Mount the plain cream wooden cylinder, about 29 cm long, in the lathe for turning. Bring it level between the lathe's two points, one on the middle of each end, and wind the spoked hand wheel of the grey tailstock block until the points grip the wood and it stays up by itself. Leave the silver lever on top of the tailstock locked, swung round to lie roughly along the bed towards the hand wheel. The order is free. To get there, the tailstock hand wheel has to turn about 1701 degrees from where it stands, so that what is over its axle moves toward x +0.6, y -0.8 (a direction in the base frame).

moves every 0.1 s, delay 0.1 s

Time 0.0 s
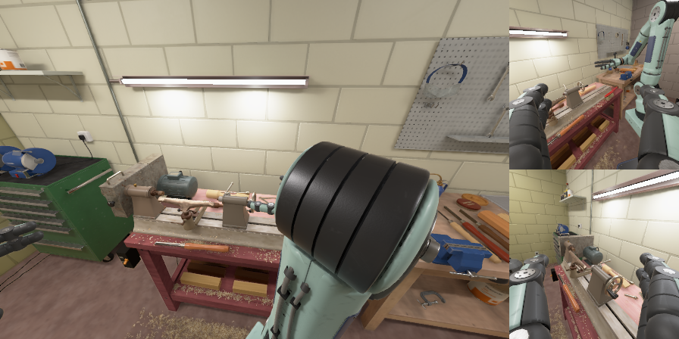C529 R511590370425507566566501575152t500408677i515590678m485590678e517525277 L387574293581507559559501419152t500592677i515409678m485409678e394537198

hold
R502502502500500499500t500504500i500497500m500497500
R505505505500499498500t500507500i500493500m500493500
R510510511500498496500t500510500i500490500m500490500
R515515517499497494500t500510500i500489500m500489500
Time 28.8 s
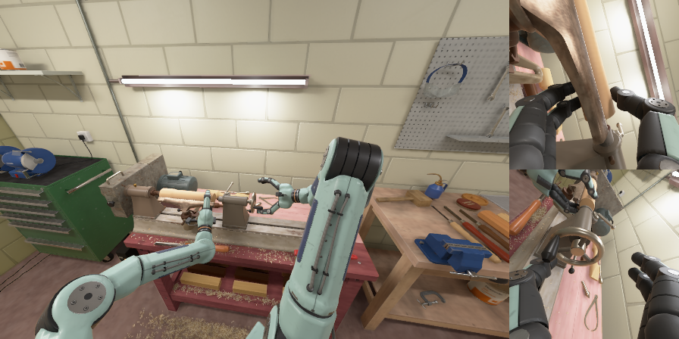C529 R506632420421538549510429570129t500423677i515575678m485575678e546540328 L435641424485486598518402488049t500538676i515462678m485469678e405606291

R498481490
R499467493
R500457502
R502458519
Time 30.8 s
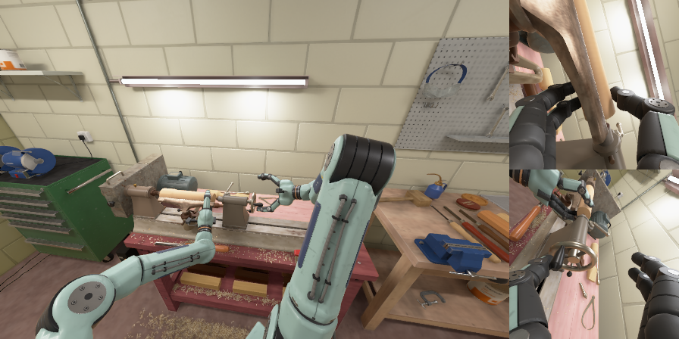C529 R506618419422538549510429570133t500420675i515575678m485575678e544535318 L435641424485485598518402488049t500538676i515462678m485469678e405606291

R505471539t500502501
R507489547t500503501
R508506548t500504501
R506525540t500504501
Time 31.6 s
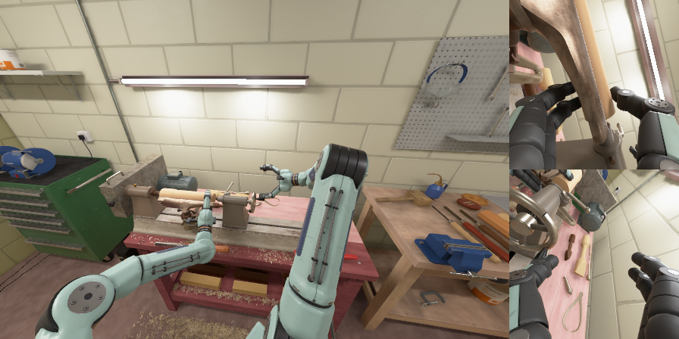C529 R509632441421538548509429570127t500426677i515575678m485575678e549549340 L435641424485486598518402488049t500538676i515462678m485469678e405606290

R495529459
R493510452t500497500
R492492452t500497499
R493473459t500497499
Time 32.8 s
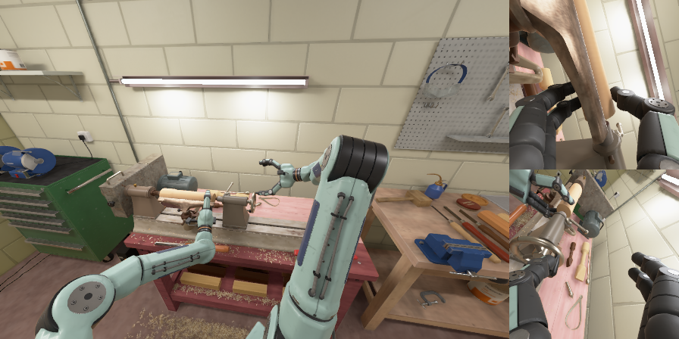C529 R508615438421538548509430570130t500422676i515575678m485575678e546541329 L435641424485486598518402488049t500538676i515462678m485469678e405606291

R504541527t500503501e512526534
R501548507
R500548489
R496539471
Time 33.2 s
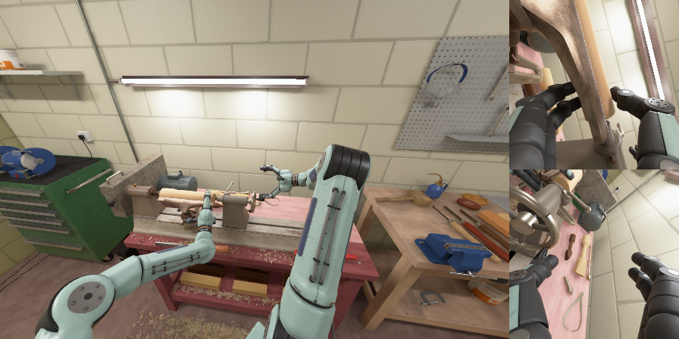C529 R509632441421537549510429570127t500425677i515575678m485575678e550549340 L435641424485486598518402488049t500538676i515462678m485469678e405606290

R494527459t500498500
R493508452
R492490451t500497500
R493471460t500497499
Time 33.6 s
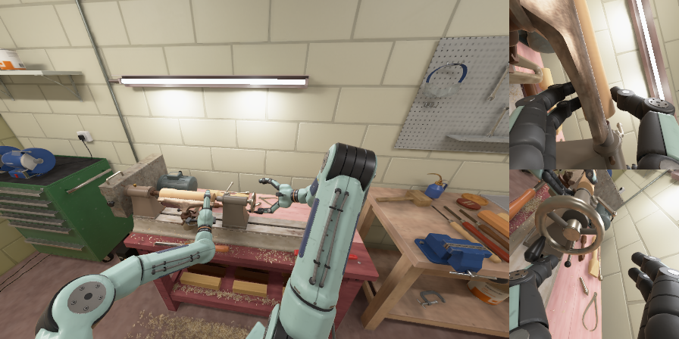C529 R506636421422537550510429569129t500424677i515575678m485575678e549543331 L435641424485485598518402488049t500538676i515462678m485469678e405606290

R494458473
R497452492t500498499
R501452510
R504461529t500501500
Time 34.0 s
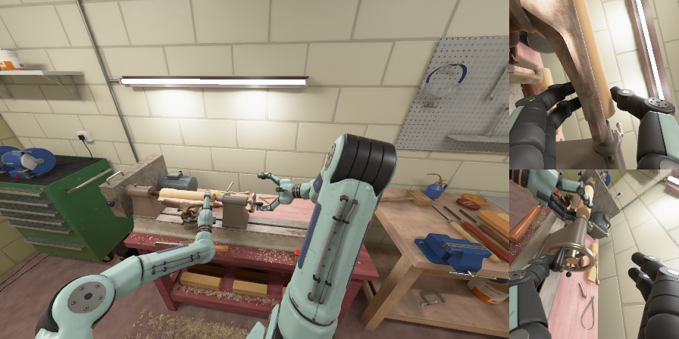C529 R506617420422538549510429570133t500419676i515575678m485575678e544535318 L435640424485485598518402488049t500538676i515462678m485469678e405606291

R506473542t500503501
R507493548t500504501
R507511547t500504501
R505529538t500504501
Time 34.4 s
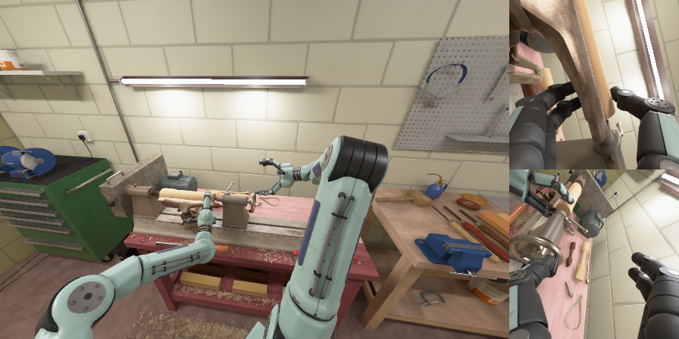C529 R508614437421538548509430571131t500421676i515575678m485575678e547541329 L435640424485486598518402488049t500538676i515462678m485469678e405606291

R504541525
R502548505t500501500
R499548487t500499500
R496538469t500497499
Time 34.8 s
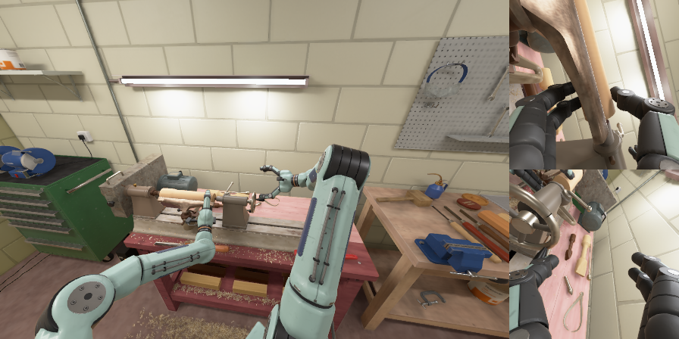C529 R509633441421538549510429570126t500426677i515575678m485575678e550549340 L435641424485486598518402488049t500538676i515462678m485469678e405606290

R494525457
R493505451t500497499
R492488452t500496499
R493469462
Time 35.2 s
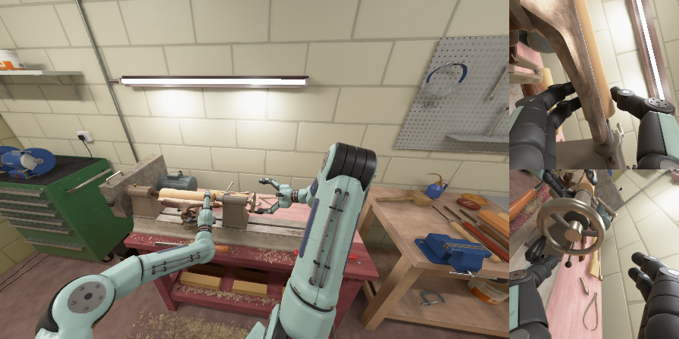C529 R506635420422537550510429569129t500423676i515575678m485575678e549543331 L435641424485485598518402488049t500538676i515462678m485469678e405606290

R495457475
R498451494t500498500
R501453512
R504462531t500501501
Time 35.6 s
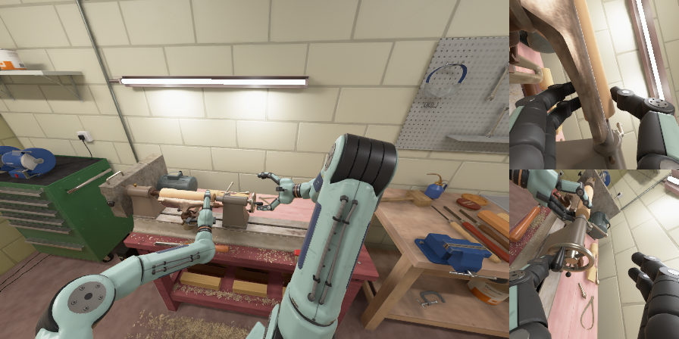C529 R506618419422538549510429570134t500419676i515575678m485575678e544535318 L435641424485485598518402488049t500538676i515462678m485469678e405606291

R506475543t500503501
R507495548t500505501
R507513546t500506501
R505531536e514526537
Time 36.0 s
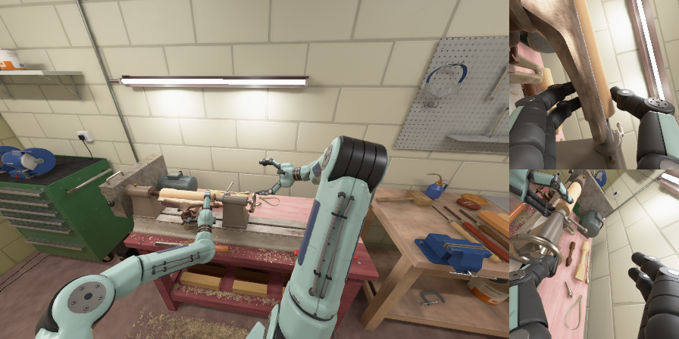C529 R508616439421538548509430571130t500422677i515575678m485575678e547541329 L435641424485486598518402488049t500537676i515462678m485469678e405606291

R504542523t500504501
R502548503
R498547485t500499500
R495537467t500498499
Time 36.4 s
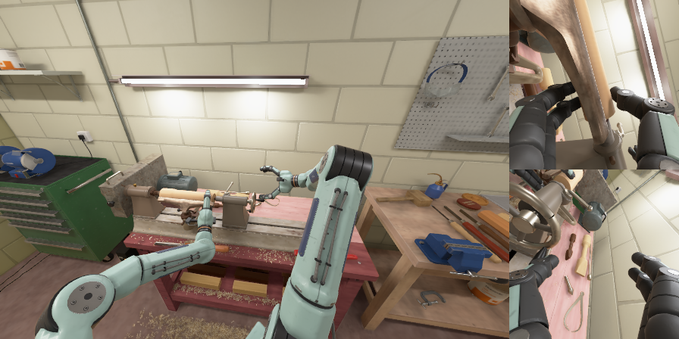C529 R509633440421538549510429570127t500426677i515575678m485575678e552550339 L435641424485486598518402488049t500537676i515462678m485469678e405606290

R494523458t500497499
R493505461
R493494472t500496499
R495492486
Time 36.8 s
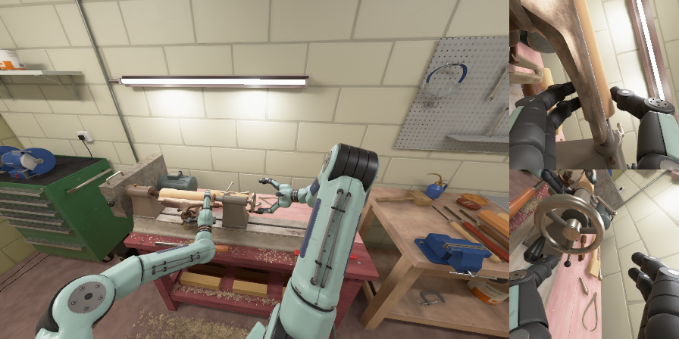C529 R506637425422538549510429569128t500424677i515575678m485575678e551545333 L435641424485486598518402488049t500537676i515462678m485469678e405606291

R497496495t500497499
hold
R499499499t500497499
hold
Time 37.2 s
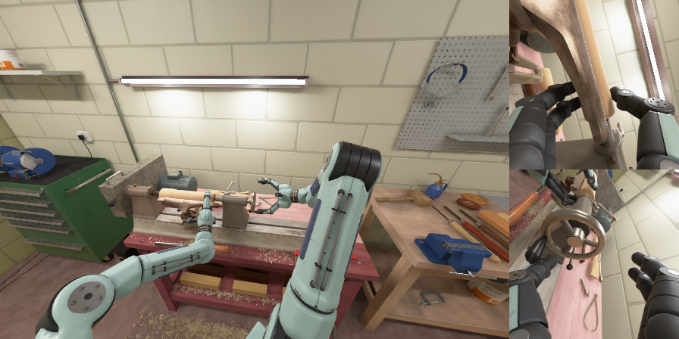C529 R506637425421538549509429570129t500423676i515575678m485575678e550544332 L435641424485486598518402488049t500537676i515462678m485469678e405606290

R499499498
R498498496
R498496494t500498500
R498496494
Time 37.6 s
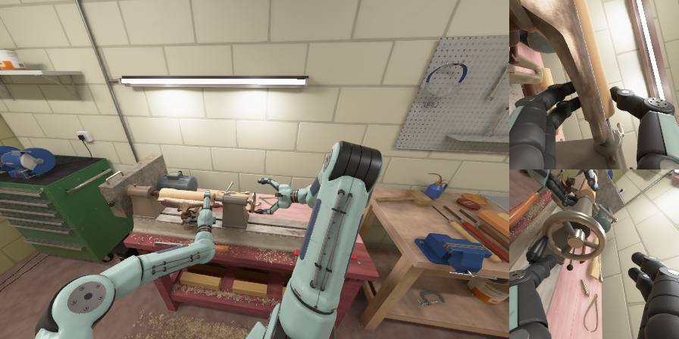C529 R506636424421538549509429570130t500423676i515575678m485575678e550544331 L435641424485486598518402488049t500537676i515462678m485469678e405606290

R498496494
R498496494
R498495494
R498495494
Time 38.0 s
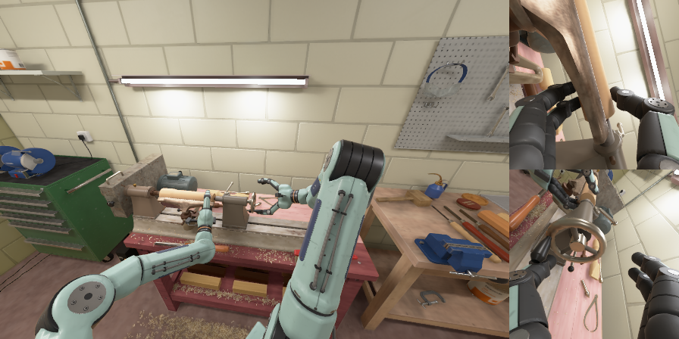C529 R505635422421538549509429569131t500422676i515575678m485575678e549542329 L435641424485486598518402488049t500537676i515462678m485469678e405606290

R498494495t500499500
R498494495
R498494495
R498494495t500501500
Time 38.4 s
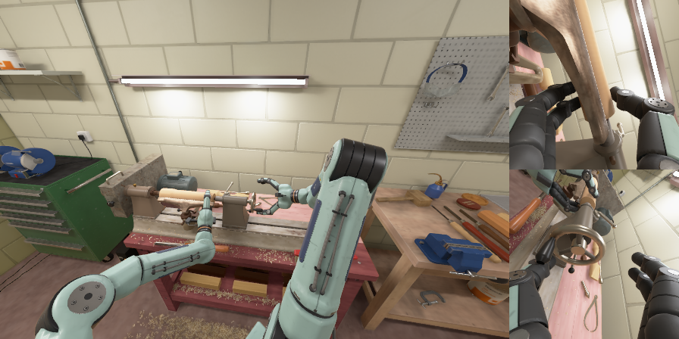C529 R505633420421538549509428569131t500421676i515575678m485575678e548541327 L435641424485486598518402488049t500537676i515462678m485469678e405606290

R498493496
R498492496
R498492496
R498492496t500501500
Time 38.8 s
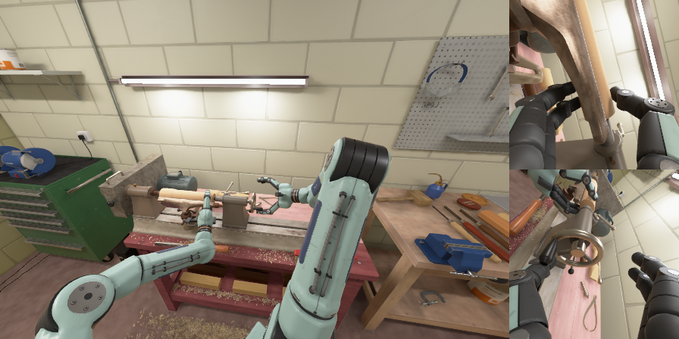C529 R505631419421537549509428569131t500422676i515575678m485575678e548540325 L435641424485486598518402488049t500537676i515462678m485469678e405606290

R498491496
R498491496
R499501499499501501500 L499499499500500500500
Rt500503501
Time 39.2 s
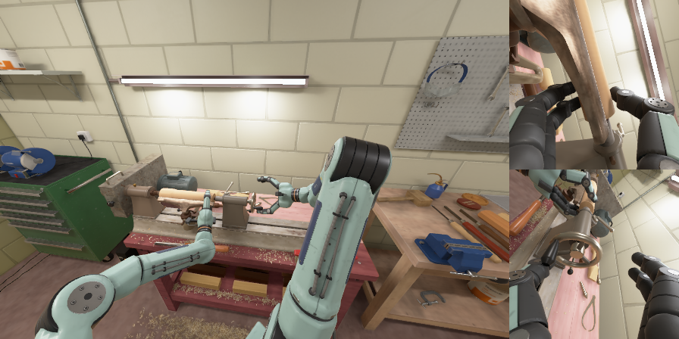C529 R505631418421537550509427568132t500421676i515575678m485575678e547539325 L435641424485486598518402489049t500537676i515462678m485469678e405606290

L500499499
Rt500503501
Rt500504501
hold
R498497499498501501500
hold
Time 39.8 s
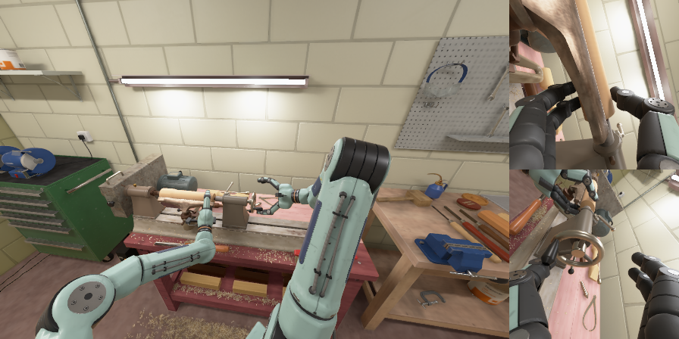C529 R505632418421537550509427568130t500422676i515575678m485575678e548540325 L435641424485486598518402489049t500537676i515462678m485469678e405606290

hold
Rt500503501e495498500
R498497500498501501500
L499499499
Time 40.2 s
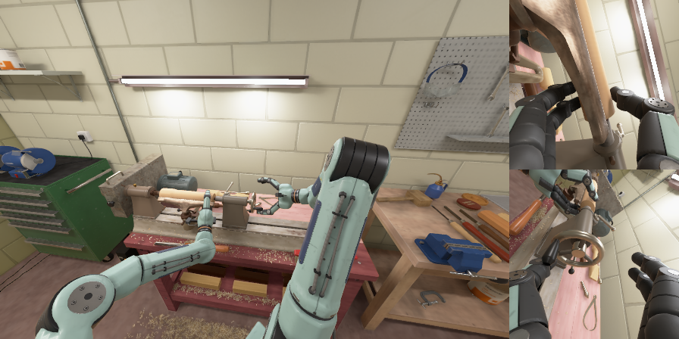C529 R505632418422537550509428569130t500423677i515575678m485575678e547539326 L435641424485486598518402489049t500537676i515462678m485469678e405606290

hold
Re494499500
hold
Rt500503500
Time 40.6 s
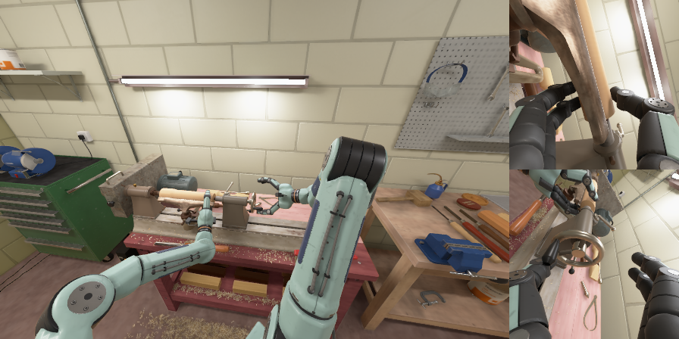C529 R505631418422538549509428569130t500423677i515575678m485575678e545539326 L435641424485486598518402489049t500537676i515462678m485469678e405606290

Lt500480495i500518497m500517495
R499499499e496499502 Lt500490498i500509499m500508498
R501502497 Lt500501500i500501500m500501500
R504504492498501500500 Li500499500m500499500
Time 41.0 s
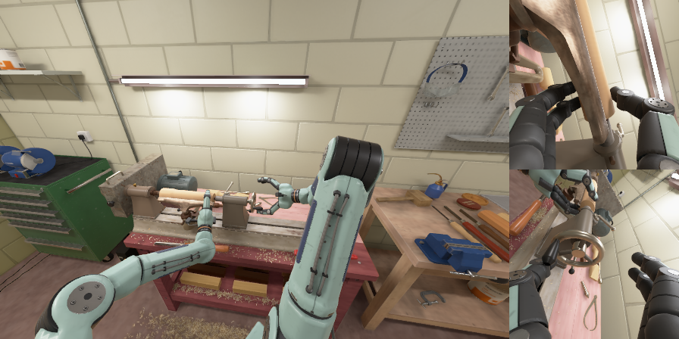C529 R505632418421537549509428569128t500425677i515575678m485575678e544539327 L435641424485486598518402489051t500538676i515461678m485468678e405606290

R508503486496503498500 Lt500501500
R505491483494505496500 Li500499500m500499500
R498474483492506494500t500499500 Lt500501500i500499500m500499500
R492464485491506493500t500499500 Lt500505500i500495500m500495500
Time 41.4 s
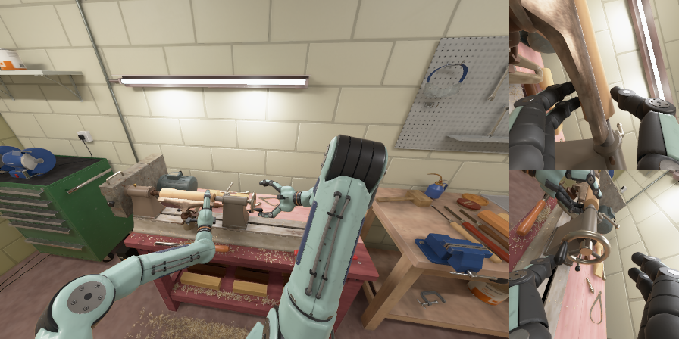C529 R507629412426545551510433574129t500424676i515575678m485575678e544534316 L435641424485486598518402488054t500540676i515459678m485466678e405606290

R490464488492506493500 Lt500510500i500491500m500486500
R489469491492506493500t500499500 Lt500512500i500486499m500481499
R482477496493506493500 L501501498t500512500i500488500m500484500
R472488504493506492500 L501501494t500510500i500490500m500489500
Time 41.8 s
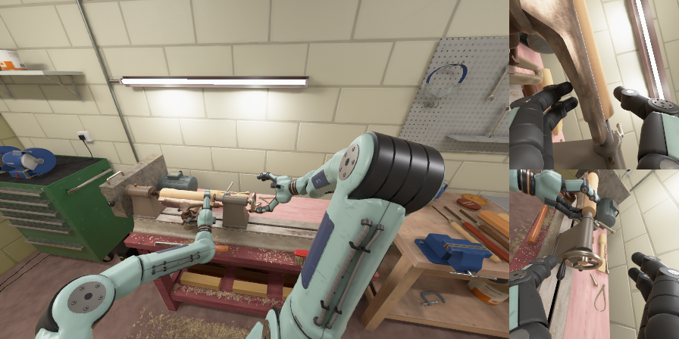C529 R502616408436557551511441580129t500423677i515575678m485575678e543529297 L435641424485485598518402488080t500551677i515447678m485450678e405606291

R465498509493506492500 L501501491t500506500i500496500
R464503512494506493500 L502502488i500499500
R466505511496505495500 L502503484i500501500
R468505510496504495500 L503502482
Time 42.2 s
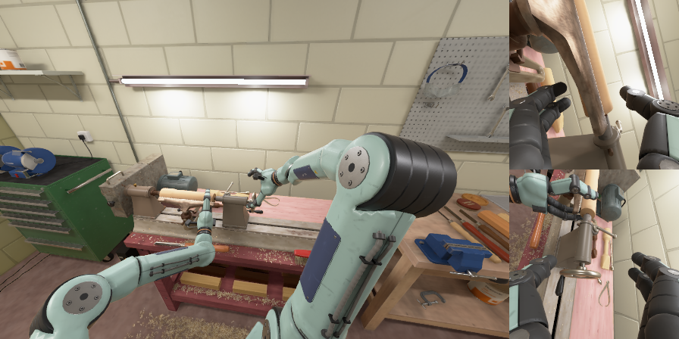C529 R490617412446567550511446583130t500423677i515575678m485575678e540529300 L436641419485486598518402488090t500557677i515443678m485445678e403603289

R472505510496504495500 L503502481
R475504509497504496500 L503503479
R476504508497503496500 L503504478
R476504508497503496500 L503503478
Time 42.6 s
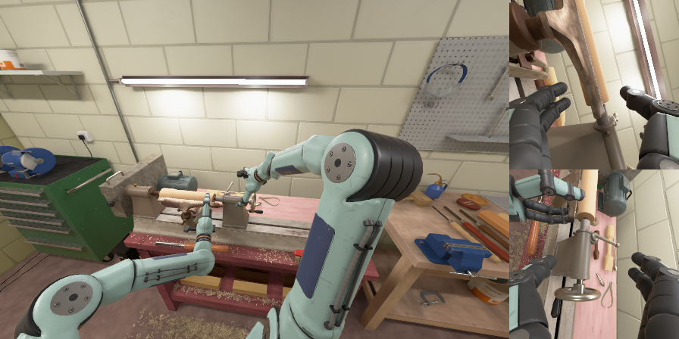C529 R478619416453573549512450586130t500423677i515575678m485575678e537530307 L437642411485486598518402489090t500557677i515444678m485445678e401600287

R475506508497503497500 L502502477
R474506508498502497500 L502501475
R474505508499502498500 L501500473
R472508509499502498500 L500499470
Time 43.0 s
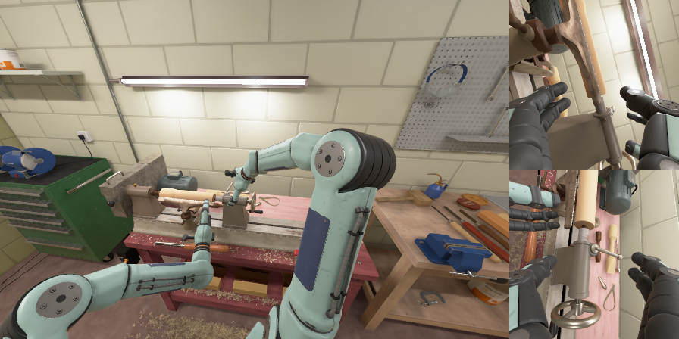C529 R467621419458577548512452587130t500423677i515575678m485575678e537533317 L438643401485486598518402489090t500557677i515444678m485445678e399595285

R468515510 L496494464
R470521508 L493491463
R481524504 L492490467
R493523501 L493491475
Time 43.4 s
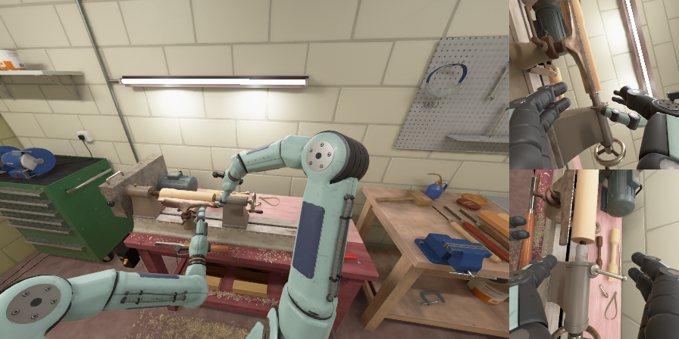C529 R455628423460578548512453587130t500423677i515575678m485575678e536538329 L436641386485486598518402489090t500557677i515444678m485445678e396587279

R500518500 L496493484
R501510500 L498496491
R501504499
hold
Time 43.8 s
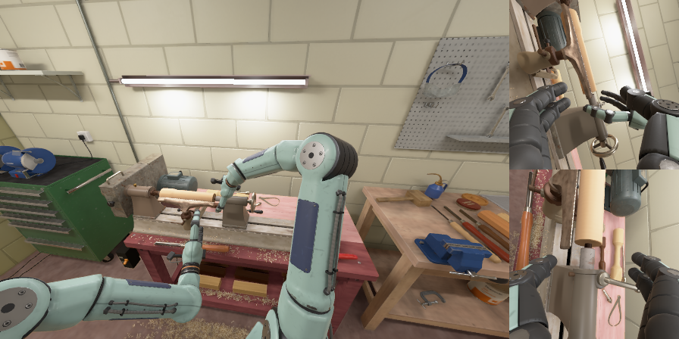C529 R455635423460578548512453587130t500423677i515575678m485575678e535539331 L435639380485486598518402489090t500557677i515444678m485445678e394584277

L500500500
hold
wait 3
L500501500
hold
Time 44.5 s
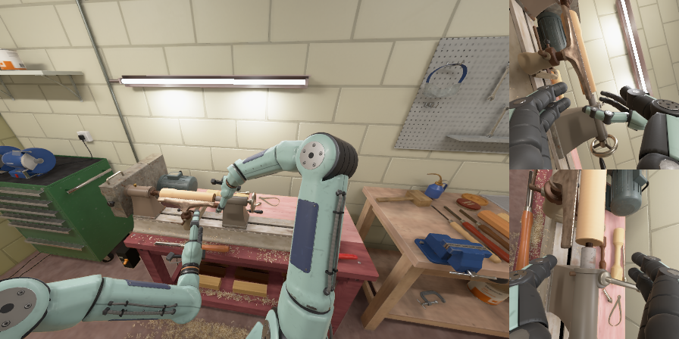C529 R455635423460578548512453587130t500423677i515575678m485575678e535539331 L435639380485486598518402488090t500557677i515444678m485445678e394584277

hold
hold
R505500499
R511500497
R515500496
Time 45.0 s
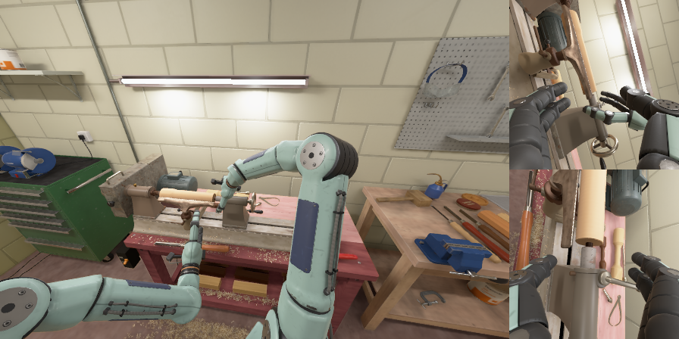C529 R457635423460578548512453587130t500423677i515575678m485575678e536538330 L435639380485486598518402488090t500557677i515444678m485445678e394584277

R517500495
R519500493
R519500491
R517500489
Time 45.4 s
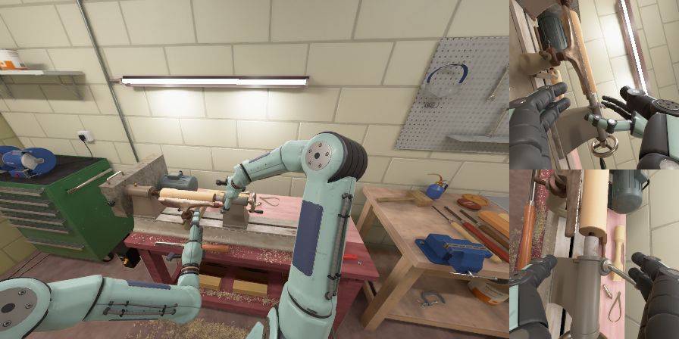C529 R463635420460578548511452587130t500423677i515575678m485576678e538536325 L435639380485486598518402488090t500557677i515444678m485445678e394584278

R516501487
R514501485
R512501484
R509501486m500497500
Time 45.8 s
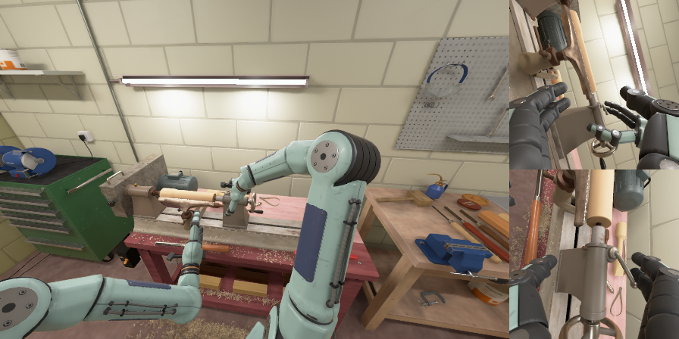C529 R467634414460578548510452587131t500423677i515575678m485578678e538533318 L435639380485486598518402488090t500557677i515444678m485445678e395584278

R507501488m500496500
R505502490m500495500
R503501492m500495501
Rm500499501
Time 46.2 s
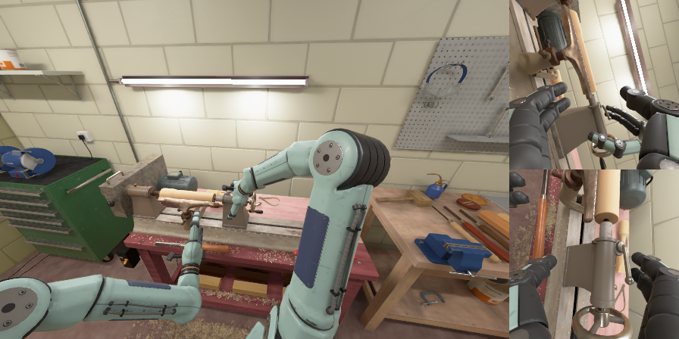C529 R469635411460578548512452587131t500423677i515575678m485577677e537532314 L435639380485486598519402488090t500557677i515444678m485445678e394584278

R500500498 L500500500
R500499498 L500500499e497503500
Rm500495501
R499500499 L499500500
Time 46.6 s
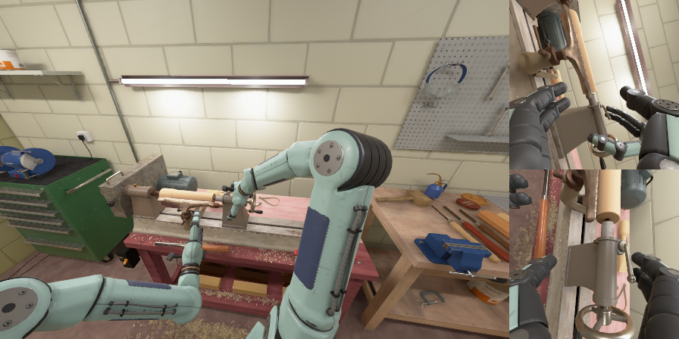C529 R469635410460578548512453587132t500423677i515575678m485578678e537532314 L435639380485486598518402489090t500557677i515444678m485445678e394585277

R500500499m500494501
R500498500m500494501
R499494502m500493501
R499488505
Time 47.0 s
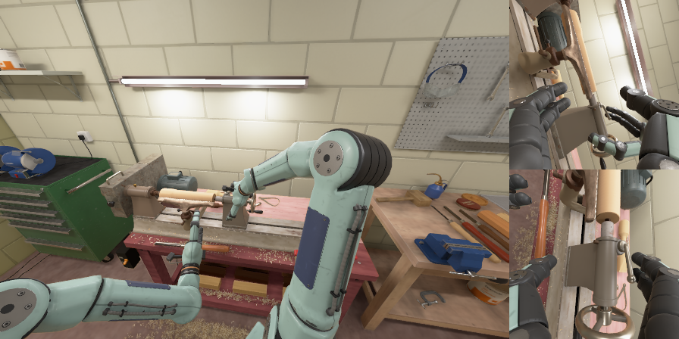C529 R469635411460578548512453587131t500423677i515575678m485577678e537532314 L435639380485486598518402488090t500557677i515444678m485445678e394585277

R501481507m500495501
R505473505m500501500
R509465500m500503500
R512460493m500504500
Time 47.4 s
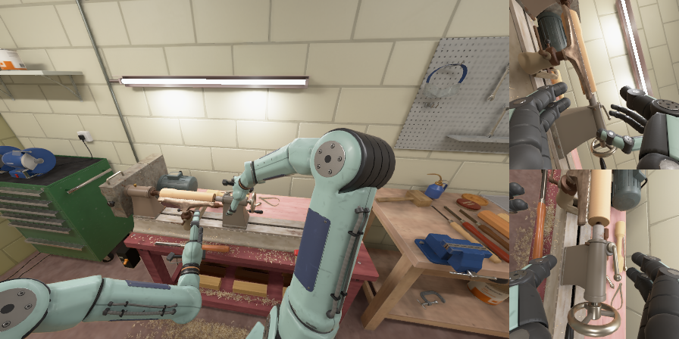C529 R470626413460578548512453587128t500423677i515575678m485572679e536530308 L435639380485486598518402488090t500557677i515444678m485445678e394585277

R515458488
R518461484
R521467479
R520474477
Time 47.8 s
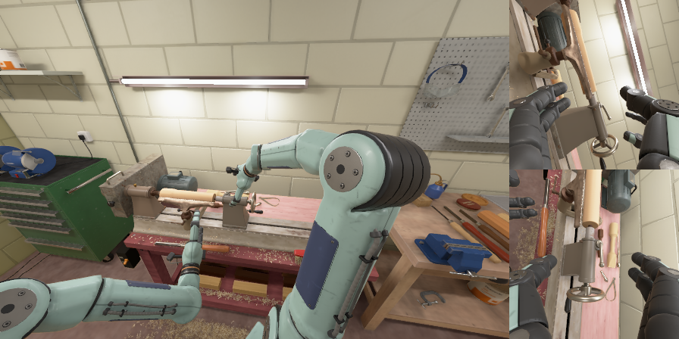C529 R477609407460578548512452587130t500423677i515575678m485575679e536527293 L435639380485485598518402488090t500557677i515444678m485445678e394585278

R517480480
R512486485
R508491490
R505495494
